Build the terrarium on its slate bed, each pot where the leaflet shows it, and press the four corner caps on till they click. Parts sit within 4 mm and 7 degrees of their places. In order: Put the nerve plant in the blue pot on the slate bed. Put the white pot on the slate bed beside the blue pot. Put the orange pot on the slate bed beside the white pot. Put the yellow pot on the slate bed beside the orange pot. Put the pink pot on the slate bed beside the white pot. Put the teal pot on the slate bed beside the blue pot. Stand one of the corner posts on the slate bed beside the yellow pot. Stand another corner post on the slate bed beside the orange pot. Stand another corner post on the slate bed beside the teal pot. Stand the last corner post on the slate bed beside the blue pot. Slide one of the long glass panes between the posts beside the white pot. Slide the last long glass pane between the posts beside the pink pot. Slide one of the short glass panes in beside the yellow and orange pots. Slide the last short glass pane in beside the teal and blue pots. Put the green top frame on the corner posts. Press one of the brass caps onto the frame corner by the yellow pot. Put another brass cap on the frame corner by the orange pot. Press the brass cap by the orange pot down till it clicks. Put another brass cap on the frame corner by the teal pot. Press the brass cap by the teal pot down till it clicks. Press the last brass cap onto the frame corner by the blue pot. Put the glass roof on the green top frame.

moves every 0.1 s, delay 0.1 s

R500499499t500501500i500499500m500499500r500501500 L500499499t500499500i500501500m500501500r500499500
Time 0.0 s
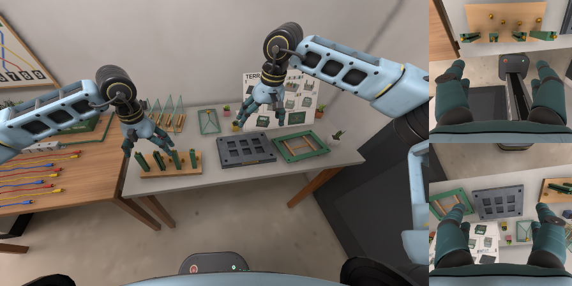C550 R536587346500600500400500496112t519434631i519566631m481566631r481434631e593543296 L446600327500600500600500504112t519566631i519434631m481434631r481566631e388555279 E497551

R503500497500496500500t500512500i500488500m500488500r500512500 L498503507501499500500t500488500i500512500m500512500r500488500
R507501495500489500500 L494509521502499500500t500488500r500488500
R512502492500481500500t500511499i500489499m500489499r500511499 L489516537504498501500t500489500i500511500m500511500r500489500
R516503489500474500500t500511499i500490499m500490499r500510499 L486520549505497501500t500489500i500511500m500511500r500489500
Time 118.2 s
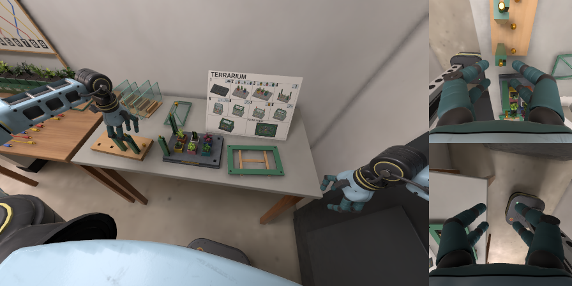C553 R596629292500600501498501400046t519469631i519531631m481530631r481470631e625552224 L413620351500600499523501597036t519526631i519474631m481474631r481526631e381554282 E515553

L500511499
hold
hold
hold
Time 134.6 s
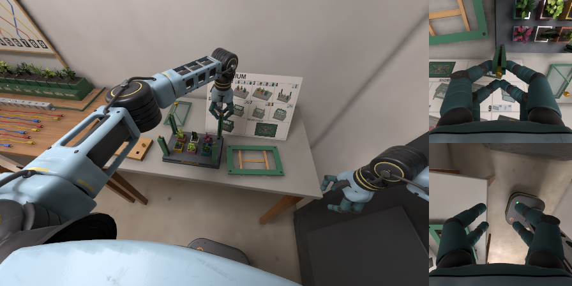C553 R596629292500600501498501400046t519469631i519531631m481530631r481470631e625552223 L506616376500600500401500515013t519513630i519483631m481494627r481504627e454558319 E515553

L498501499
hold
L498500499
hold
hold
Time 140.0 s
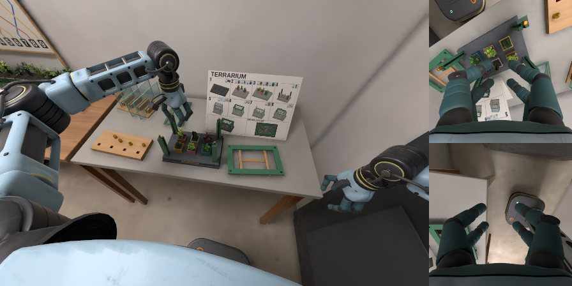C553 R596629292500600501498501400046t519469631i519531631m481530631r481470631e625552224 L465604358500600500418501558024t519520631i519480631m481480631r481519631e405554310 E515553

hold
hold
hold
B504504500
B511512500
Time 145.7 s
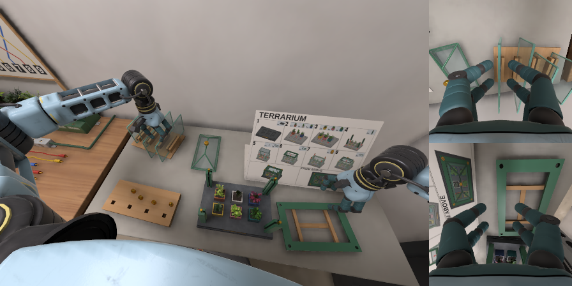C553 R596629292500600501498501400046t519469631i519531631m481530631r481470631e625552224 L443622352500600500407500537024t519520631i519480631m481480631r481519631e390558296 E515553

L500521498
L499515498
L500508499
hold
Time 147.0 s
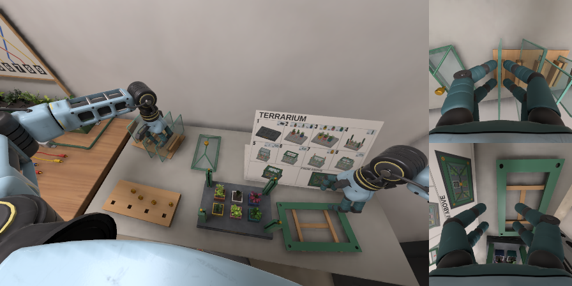C553 R596629292500600501498501400046t519469631i519531631m481530631r481470631e625552224 L443629352500600500407500537007t519511631i519488631m481487631r481512631e391560297 E515553

Lt500495500i500505500m500504500r500495500
Lt500495500i500505500m500504500r500495500
Lt500500499i500500499m500504501r500499500
Lt500489494i500517491m500516493r500484492
Lt500478486i500533478m500530480r500469479
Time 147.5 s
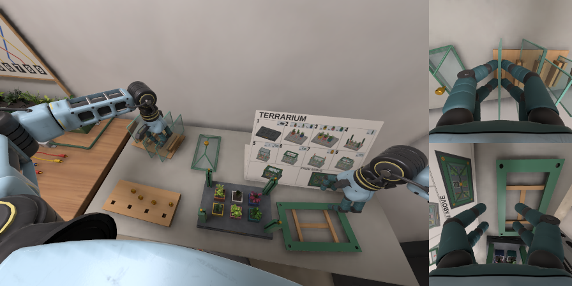C553 R596629292500600501498501400046t519469631i519531631m481530631r481470631e625552224 L443629352500600500407500537001t519508632i519490632m481490632r481508632e391560297 E515553

Lt500471480i500541467m500539467r500460466
L499498499
L500494499
L500486499
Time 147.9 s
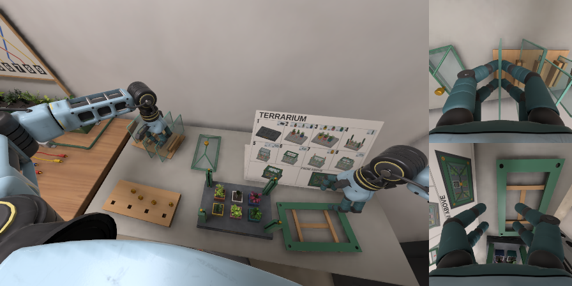C553 R596629292500600501498501400046t519469631i519531631m481530631r481470631e625552224 L443629352500600500407500537000t519506630i519493630m481493631r481506631e391560297 E515553

L500477499t500473482
L500470499
L502466497500502500500
L513462491500508500500
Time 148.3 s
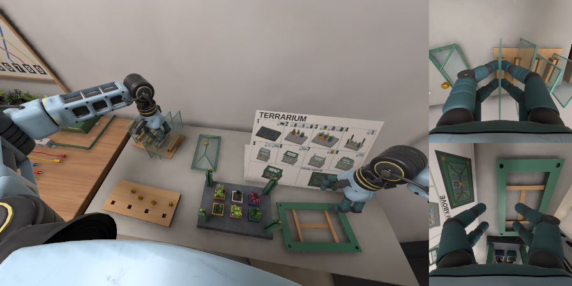C553 R596629292500600501498501400046t519469631i519531631m481530631r481470631e625552224 L443621351500600500407500537000t519506630i519493630m481493631r481506631e391559296 E515553

L526460483500515499500
L539460475500523499500e509490511
L546464469499527499500e513490515
L551467466499531499500
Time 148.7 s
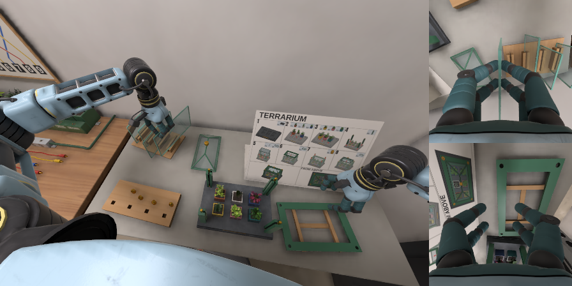C553 R596629292500600501498501400046t519469631i519531631m481530631r481470631e625552224 L452608346500600500416500554000t519506630i519493630m481493631r481506631e391556298 E515553

L553470464499532499500
L554471464500532498500
L554471464499532498500
L554471464499532498500
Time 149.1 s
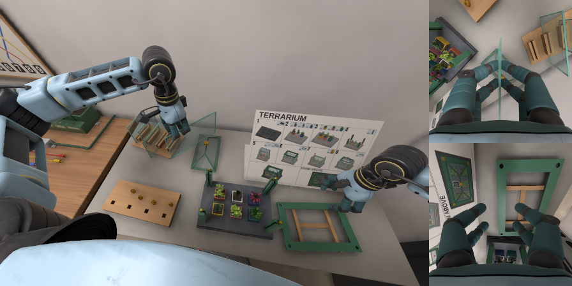C553 R596629292500600501498501400046t519469631i519531631m481530631r481470631e625552224 L470598334500600499441501581000t519506630i519493630m481493631r481506631e398553305 E515553

L554471464499533498500
L554471463500533498500
L554473463500533497500
L554477463499533497500
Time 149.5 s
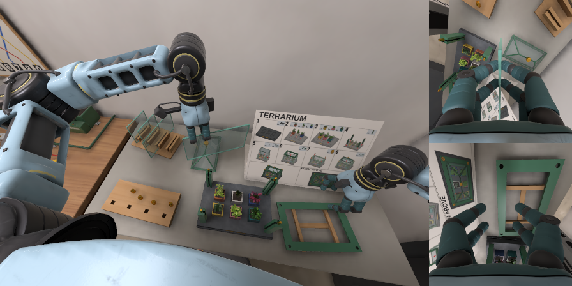C553 R596629292500600501498501400046t519469631i519531631m481530631r481470631e625552224 L489588322500600498477502597000t519506630i519493630m481493631r481506631e412550313 E515553

L552483464499531497500
L539497472499524498500
L524509482500515498500e521502505
L509513492e507504501
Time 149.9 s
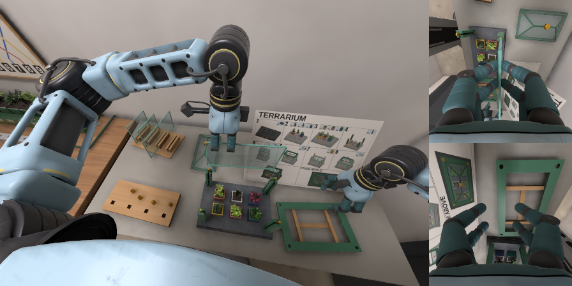C553 R596629292500600501498501400046t519469631i519531631m481530631r481470631e624552224 L504583312501600497509503600000t519506630i519493630m481493631r481506631e429547319 E515553

Re499500500 L502508497e502501500
hold
L500499498
L500501498
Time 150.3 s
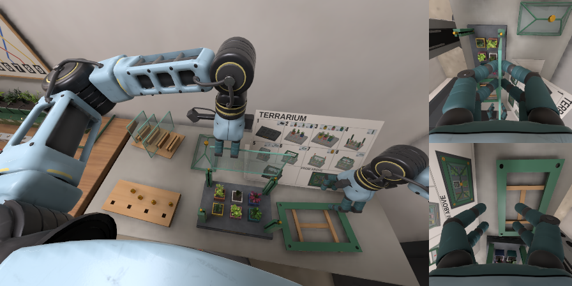C553 R596629292500600501498501400046t519469631i519531631m481530631r481470631e625552224 L507587310502600497514503599000t519506630i519493630m481493631r481506631e432548319 E515553

hold
hold
hold
L498499499500501499500t500474483i500539468m500538467
hold
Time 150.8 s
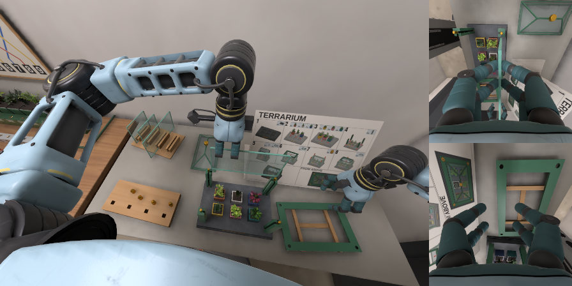C553 R596629292500600501498501400046t519469631i519531631m481530631r481470631e625552224 L507587310502600497514503599000t519506630i519493630m481493631r481506631e432548320 E515553

L498500499
L496502499501500500500
L496506499
L496510499
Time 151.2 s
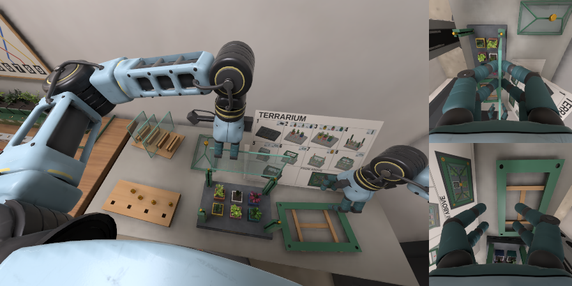C553 R596629292500600501498501400046t519469631i519531631m481530631r481470631e625552224 L506588310502600497515502599000t519506630i519493630m481493630r481506631e431548320 E515553

L498511499500501500500
hold
L499503499
hold
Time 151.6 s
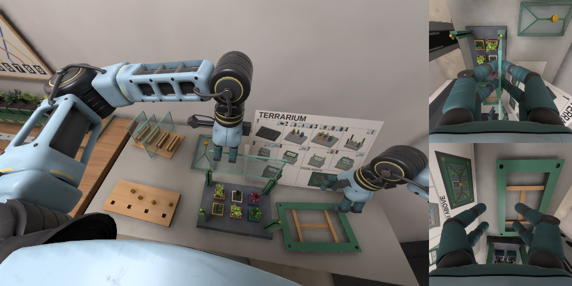C553 R596629292500600501498501400046t519469631i519531631m481530631r481470631e625552224 L506591310501600497516502599000t519506630i519493630m481493630r481506631e431550319 E515553

L498500499
L498500499
hold
hold
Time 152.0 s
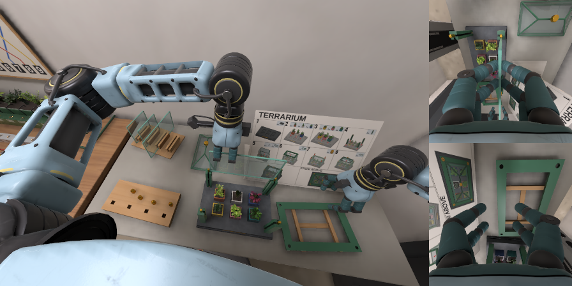C553 R596629292500600501498501400046t519469631i519531631m481530631r481470631e625552224 L506592310501600497516502599000t519506630i519493630m481493630r481506631e431550320 E515553

L499499499
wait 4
L498499499
Lt500474484m500538466r500461466
hold
hold
L499502499500499500500
L499505499
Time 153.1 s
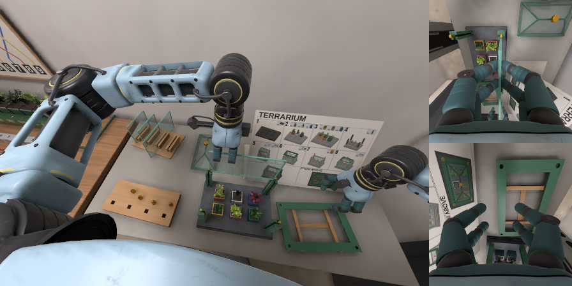C553 R596629292500600501498501400046t519469631i519531631m481530631r481470631e625552224 L506592310501600497516502599000t519506630i519493630m481493630r481506631e430550319 E515553

L499507499
L499507499
hold
L499502499
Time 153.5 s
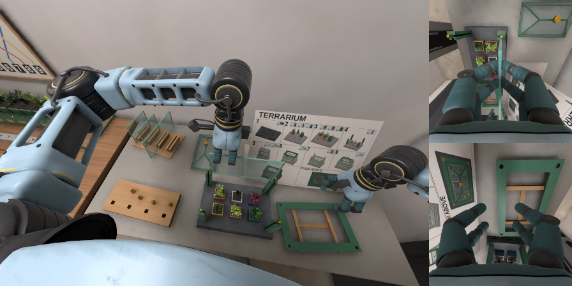C553 R596629292500600501498501400046t519469631i519531631m481530631r481470631e625552224 L506595309500600497515503599000t519506630i519493630m481493630r481506631e431551320 E515553

hold
L499500499
hold
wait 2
L499507499501500500500
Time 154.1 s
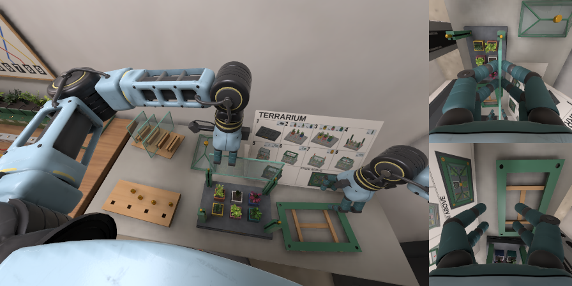C553 R596629292500600501498501400046t519469631i519531631m481530631r481470631e625552224 L506595310500600497515502599000t519506630i519493630m481493630r481506631e431552320 E515553

L499515498
L499526498
L499532499
L498537499
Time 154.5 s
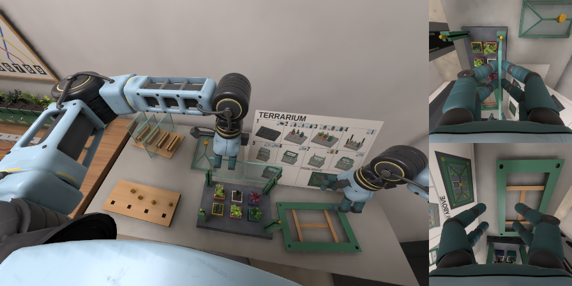C553 R596629292500600501498501400046t519469631i519531631m481530631r481470631e625552224 L506602309500600498515502599000t519506630i519493630m481493630r481506631e431554320 E515553

L498539499
L498540499
L499537499t500475485m500539465r500461465
L499528499
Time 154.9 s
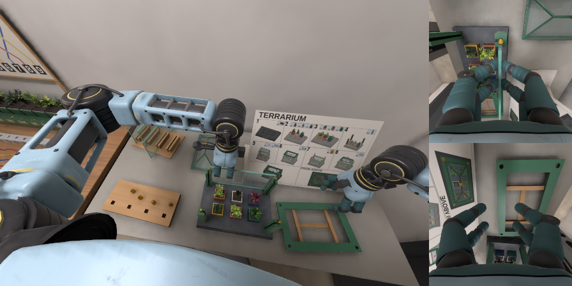C553 R596629292500600501498501400046t519469631i519531631m481530631r481470631e625552224 L506614309500600498515502599000t519506630i519493630m481493630r481506631e430560319 E515553

L499519499
L499512499
L499508499
L499505499
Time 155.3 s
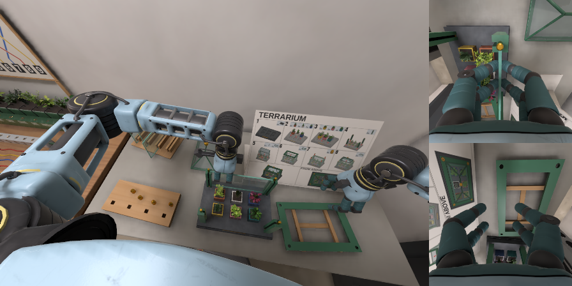C553 R596629292500600501498501400046t519469631i519531631m481530631r481470631e625552224 L506623309500600498515502599000t519506630i519493630m481493630r481506631e430564318 E515553

hold
hold
hold
L499502500500500500500t500481490i500531479m500532476r500468476
Lt500493497i500512495m500512494r500488494
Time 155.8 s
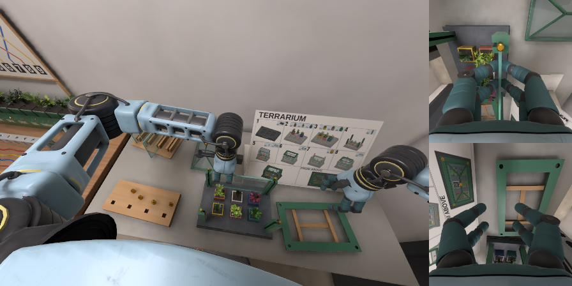C553 R596629292500600501498501400046t519469631i519531631m481530631r481470631e625552224 L506624310500600498515502599000t519506630i519493630m481493630r481506630e430564318 E515553

Lt500501500i500499500m500499500r500501500
Lt500503500i500497500m500497500r500503500
L498502499t500505500i500495500m500496500r500505500
Lt500513500i500488500m500488500r500513500
Lt500511500i500490500m500490500
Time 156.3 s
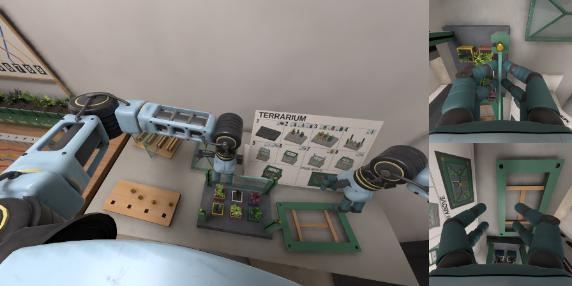C553 R596629292500600501498501400046t519469631i519531631m481530631r481470631e625552224 L506624310500600498515502599003t519509631i519490631m481490631r481509631e430564318 E515553

Li500494500m500493500r500508500
Lt500502500m500498500r500503500
hold
L499497499
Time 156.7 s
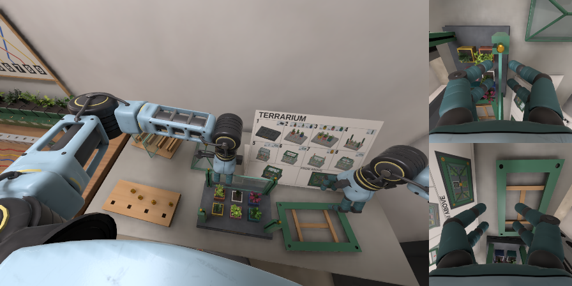C553 R596629292500600501498501400046t519469631i519531631m481530631r481470631e625552224 L506624309500600498515502599024t519520631i519480631m481480631r481520631e430564318 E515553

L499487499
L498474500
L495462502500498500500
L488457506500494500500
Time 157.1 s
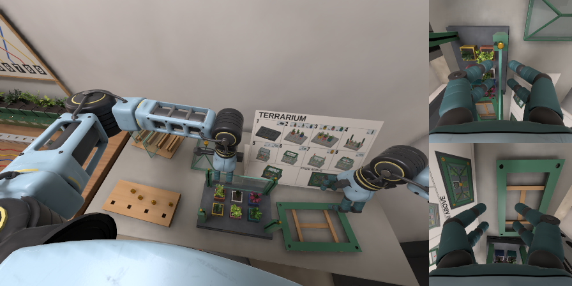C553 R596629292500600501498501400046t519469631i519531631m481530631r481470631e625552224 L506619309500600499515501599024t519520631i519480631m481480631r481520631e430563318 E515553

L474461515500488501500
L460470523500481501500
L450482529500476501500
L446492531500474500500
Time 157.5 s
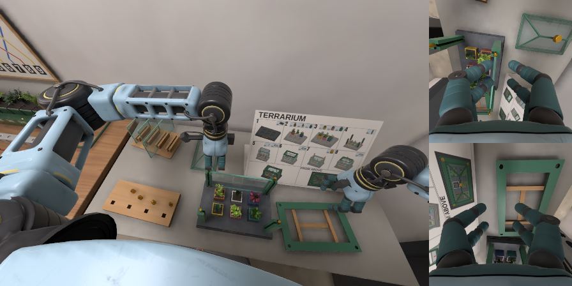C553 R596629292499600501498501400046t519469631i519531631m481530631r481470631e624552224 L497606315500600499499501600024t519520631i519480631m481480631r481520631e422557318 E515553

L444499533500473500500
L444502533500473501500e455495475
L444503533501473501500
L445503533501473501500
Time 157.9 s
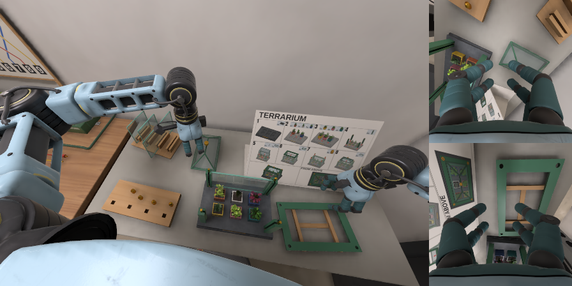C553 R596629292500600501498501400046t519469631i519531631m481530631r481470631e625552224 L478606327501600499468502595024t519520631i519480631m481480631r481520631e406556310 E515553

L444504532501473501500
L444504532500473501500
L444504532500473501500
L445503533501473501500
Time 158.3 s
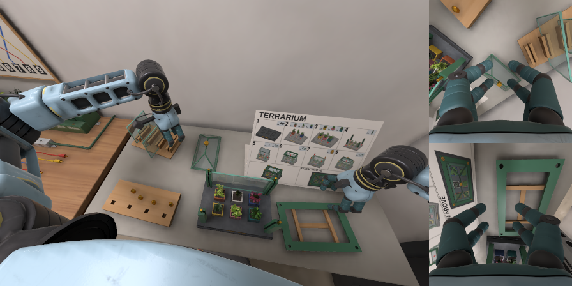C553 R596629292500600501498501400046t519469631i519531631m481530631r481470631e625552224 L459607339501600499439501579024t519520631i519480631m481480631r481520631e394555301 E515553

L445504533501473501500
L446506532501474501500
L447511531501474501500
L451516529501476501500
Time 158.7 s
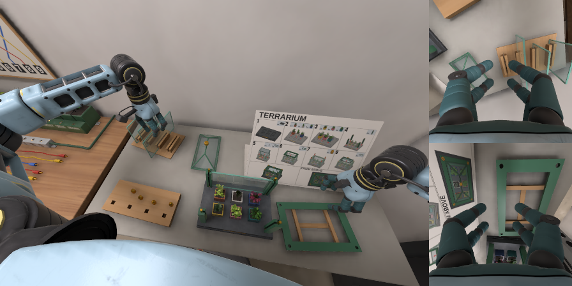C553 R596629292500600501498501400046t519469631i519531631m481530631r481470631e625552224 L440609350501600499417501556024t519520631i519480631m481480631r481520631e388554294 E515553

L464521521501482501500
L479523511501490501500
L492517504
L498509500
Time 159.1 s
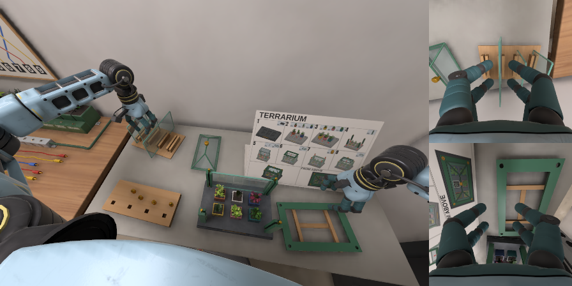C553 R596629292500600501498501400046t519469631i519531631m481530631r481470631e625552224 L429616357500600500407501538024t519520631i519480631m481480631r481520631e388556293 E515553

L500503499
L500501499
hold
hold
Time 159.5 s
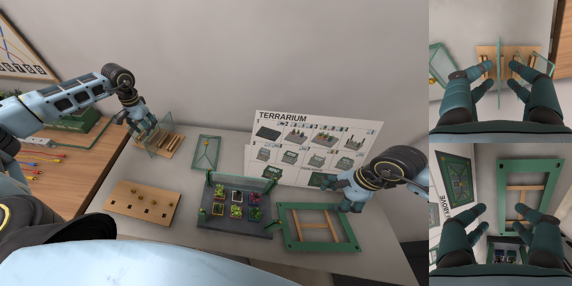C553 R596629292500600501498501400046t519469631i519531631m481530631r481470631e625552224 L428618358500600500407500538024t519520631i519480631m481480631r481520631e387556293 E515553

L500500499
L500500499500499500500
hold
hold
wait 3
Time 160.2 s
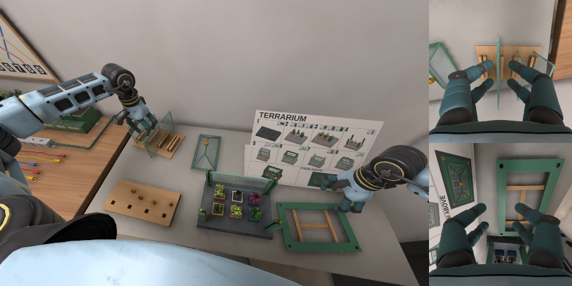C553 R596629292500600501498501400046t519469631i519531631m481530631r481470631e625552224 L428618358500600500407500537024t519520631i519480631m481480631r481520631e387556293 E515553

L501499499
hold
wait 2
L501508498
L501517498500501500500
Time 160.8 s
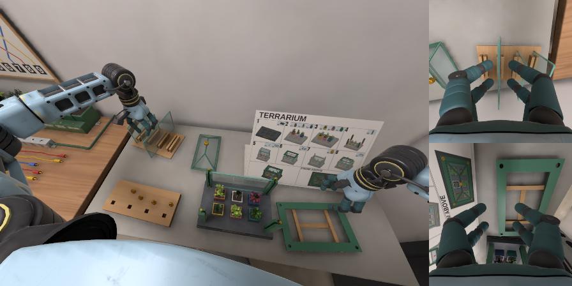C553 R596629292500600501498501400046t519469631i519531631m481530631r481470631e625552224 L429618358500600500407500537024t519520631i519480631m481480631r481520631e388556293 E515553

L501524498
L500525498
L500520498e503502504
L500514498
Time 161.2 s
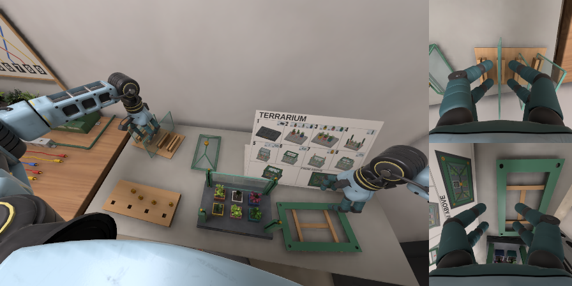C553 R596629292500600501498501400046t519469631i519531631m481530631r481470631e625552224 L429626357500600500407500538024t519520631i519480631m481480631r481520631e388558294 E515553

L500507499
hold
hold
hold
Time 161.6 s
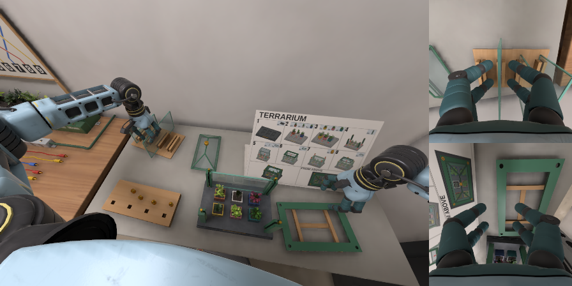C553 R596629292500600501498501400046t519469631i519531631m481530631r481470631e625552224 L429629357500600500407500538024t519520631i519480631m481480631r481520631e388558294 E515553

Lt500496500i500505500m500504500r500495500
hold
Lt500496500i500505500m500504500r500495500
Lt500496500i500505500m500504500r500495500
Lt500496500i500505500m500504500r500495500
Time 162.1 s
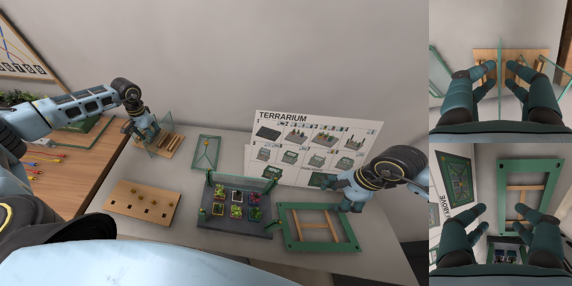C553 R596629292500600501498501400046t519469631i519531631m481530631r481470631e625552224 L429629357500600500407500538015t519516631i519485631m481484631r481515631e388558294 E515553

Lt500496500i500505500m500504500r500495500
Lt500496500i500505500m500504500r500495500
Lt500496500i500505500m500504500r500495500
Lt500496500i500505500m500504500r500495500
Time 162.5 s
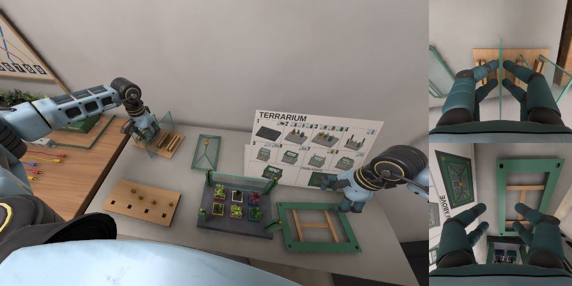C553 R596629292500600501498501400046t519469631i519531631m481530631r481470631e625552224 L429629357500600500407500538004t519511631i519491631m481489631r481510631e388558294 E515553

Lt500496500i500500499m500504500r500500499
Lt500501500i500500499m500505500r500501499
Lt500495498i500511496m500508497r500490496
Lt500484491i500528485m500523486r500473485
Lt500474483i500538472m500535472r500461471
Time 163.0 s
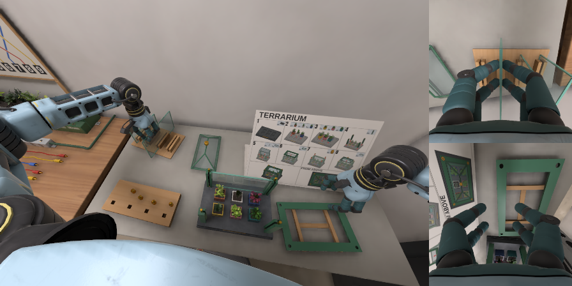C553 R596629292500600501498501400046t519469631i519531631m481530631r481470631e625552224 L429629357500600500407500538000t519508631i519493631m481493631r481508631e388558294 E515553

Lt500472481i500540466m500538468r500459466
L500497499t500473482r500460467
L500494499
L500486499
L500477499
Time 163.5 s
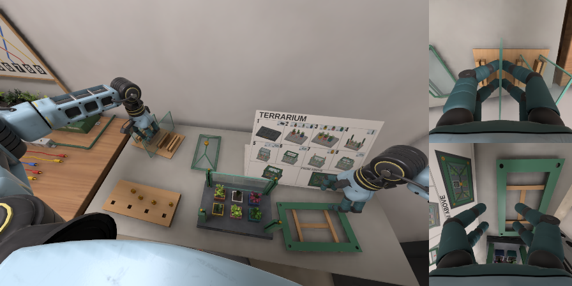C553 R596629292500600501498501400046t519469631i519531631m481530631r481470631e625552224 L429628357500600500407500538000t519507630i519494631m481494630r481507630e388558294 E515553

L500471498
L500467498
L501458498
L502449498
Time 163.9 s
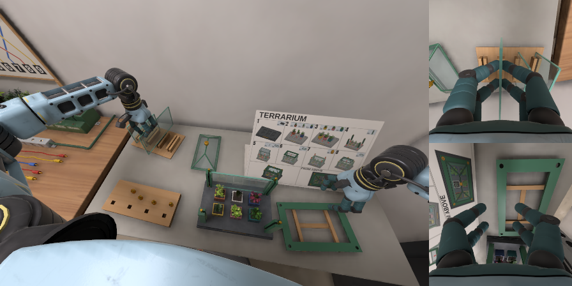C553 R596629292500600501498501400046t519469631i519531631m481530631r481470631e625552224 L429621357500600500407500538000t519507630i519494631m481494630r481507630e388556293 E515553

L506441493500503499500
L512439486500506499500
L521444476500511500500
L530453467500516500500
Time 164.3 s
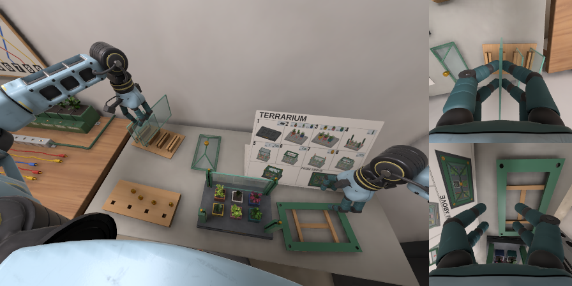C553 R596629292500600501498501400046t519469631i519531631m481530631r481470631e625552224 L431601355500600500408501540000t519507630i519494631m481494630r481507630e387552292 E515553

L537466458499520500500
L542477453499522499500
L544485451499523499500e504493504
L545490450499524499500
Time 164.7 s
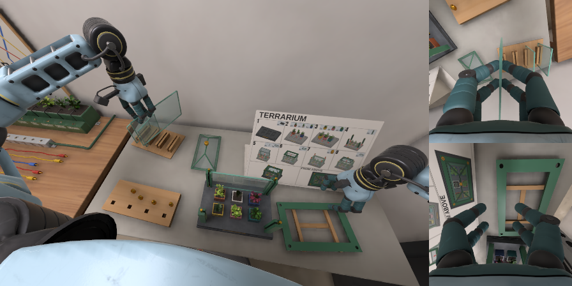C553 R596629292500600501498501400046t519469631i519531631m481530631r481470631e625552224 L442588343500600500419500559000t519507630i519494631m481494630r481507630e387550292 E515553

L545492449499524498500
L546493448499524498500
L546492448499524498500
L545492448499524498500
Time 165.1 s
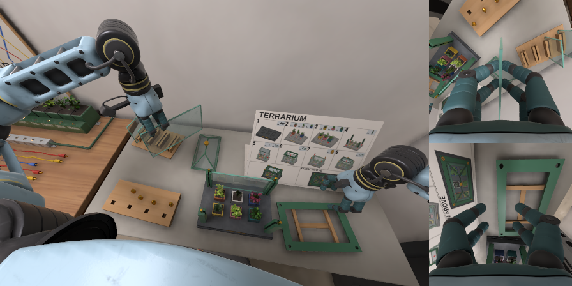C553 R596629292500600501498501400046t519469631i519531631m481530631r481470631e625552224 L456585328500600500436501577000t519507630i519494631m481494630r481507630e390548296 E515553

L545492449499524498500
L545493449499524498500
L545492449499524498500
L545492448499525498500
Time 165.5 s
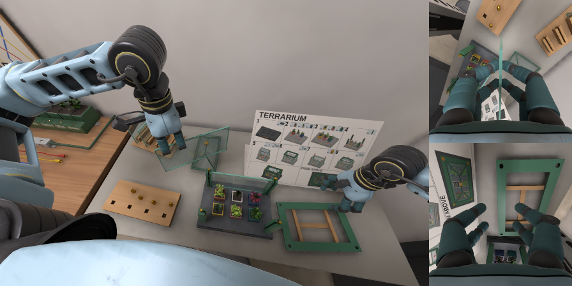C553 R596629292500600501498501400046t519469631i519531631m481530631r481470631e625552224 L473582308501600499463501593000t519507630i519494631m481494630r481507630e399546305 E515553

L546493448499525498500e556487529
L546495448499524498500e562485525
L545500449498524498500
L541505451498522498500
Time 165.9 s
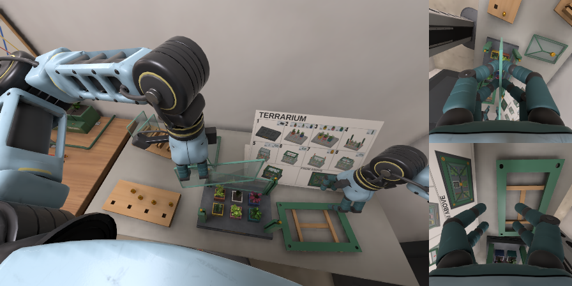C553 R596629292500600501498501400046t519469631i519531631m481530631r481470631e625552224 L489580291501600499492501600000t519507630i519494631m481494630r481507630e418542315 E515553

L530513464499516498500t500474483m500538467r500461468
L517518478499510498500
L506516490
hold
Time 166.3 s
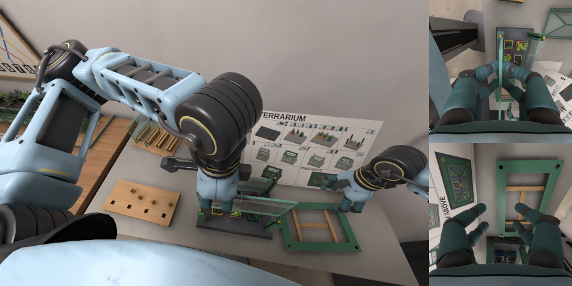C553 R596629292500600501498501400046t519469631i519531631m481530631r481470631e624552224 L501584278501600498513502599000t519507630i519494631m481494630r481507630e436540320 E515553

L499503498
L500501498
hold
L499500499500500498500
